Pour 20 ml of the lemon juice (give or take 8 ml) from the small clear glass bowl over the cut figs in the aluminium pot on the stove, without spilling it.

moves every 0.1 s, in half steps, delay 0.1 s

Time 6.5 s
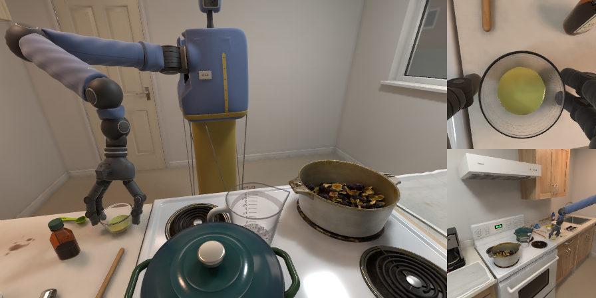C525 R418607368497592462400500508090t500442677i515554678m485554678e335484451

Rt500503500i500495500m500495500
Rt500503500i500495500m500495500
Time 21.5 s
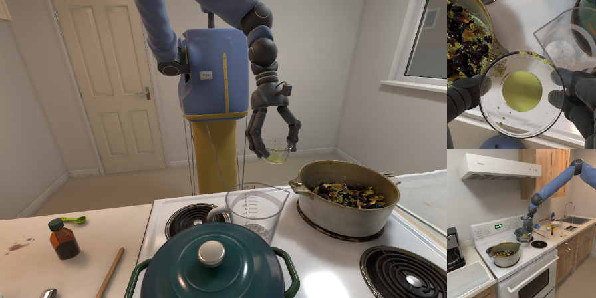C525 R533562383512592463406498465072t500451676i515545678m485546678e438421442

R398498491502512502500e407518489
R400502493502512500500e401532486
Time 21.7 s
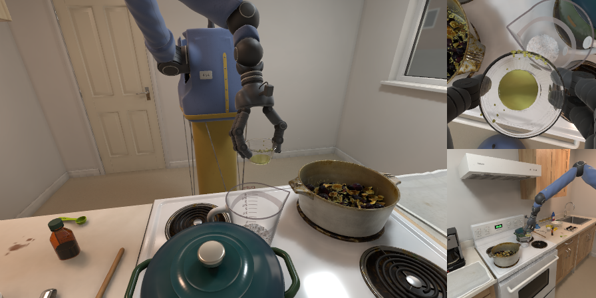C525 R521562381510592463405498470072t500451676i515545678m485546678e427423439

R402504492500512500500e403534488
R402506490500514502500e413526497
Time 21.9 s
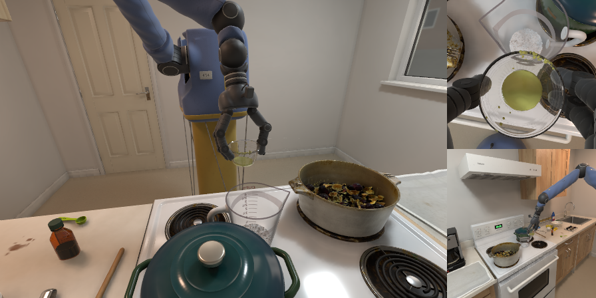C525 R510563380509592463403499474072t500451676i515545678m485546678e415426438

R404508492500514502500e406544492
R404514492500514500500e393570486
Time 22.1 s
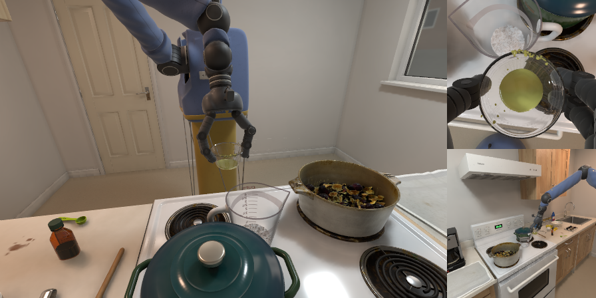C525 R499563378507592463402499479072t500451676i515545678m485546678e405428438

R400518491500514500500e394570492
R400520491500514500500
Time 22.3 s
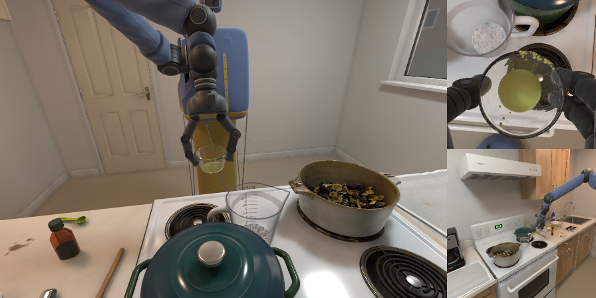C525 R487566377505592462401499484072t500451676i515545678m485546678e393435437

R404520492500514500500
R408524493500512502500e416558508
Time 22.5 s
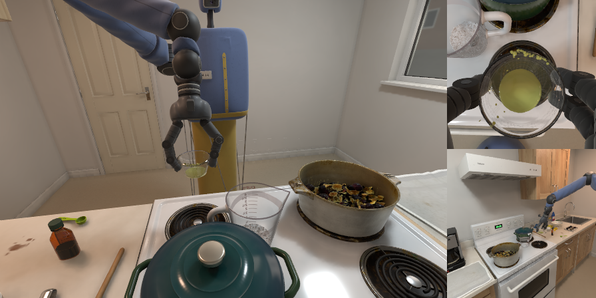C525 R476568375504592462401500490072t500451676i515545678m485546678e382440438

R408526493500512502500e413564511
R403532490500512500500e422548520
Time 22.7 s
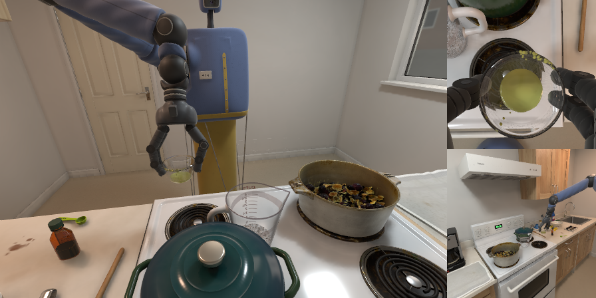C525 R465571374502593462400499494072t500451676i515545678m485546678e372446439

R405532490498512500500e420558520
R408532493498510500500e418574520
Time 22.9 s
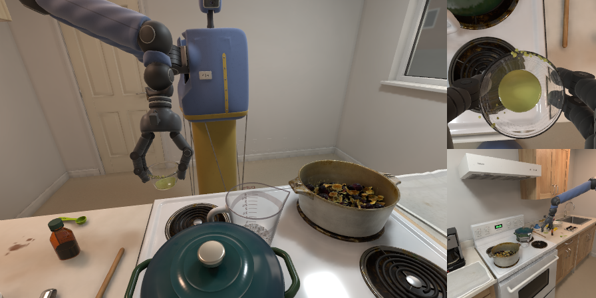C525 R454575373500592462400500499072t500451676i515545678m485546678e363451441

R408536493498508500500e423560528
R408540491498508500500e434546530
